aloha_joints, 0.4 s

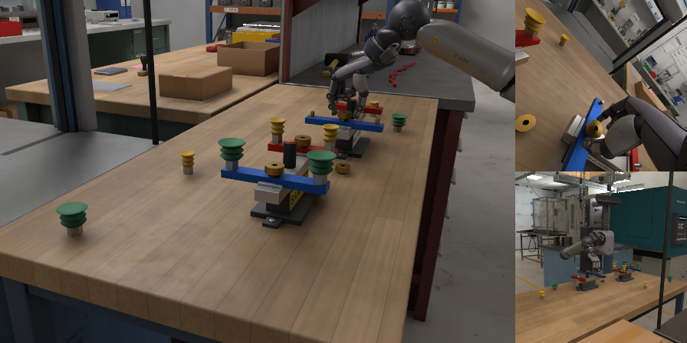R joints 142 122 60 116 65 79 -167, 367 -463 977, 0 0 -100, 96 -28 0, 20, tips 13 17 104, 13 62 106, 5 36 62, -8 34 56. Torso joints 774. Base. Camera 288 456 1204, 25 -90 -37, -96 -27 2
[2.475, 2.127, 1.044, 2.028, 1.138, 1.376, -2.914, 0.25, 0.013, 0.017, 0.104, 0.013, 0.062, 0.106, 0.005, 0.036, 0.062, -0.008, 0.034, 0.056, 0.774, 0.000, 0.000, 0.000]

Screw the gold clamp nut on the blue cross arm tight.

[2.473, 2.129, 1.040, 2.041, 1.110, 1.383, -2.863, 0.15, 0.013, 0.022, 0.104, 0.013, 0.056, 0.106, 0.005, 0.036, 0.061, -0.008, 0.034, 0.055, 0.774, 0.000, 0.000, 0.000]
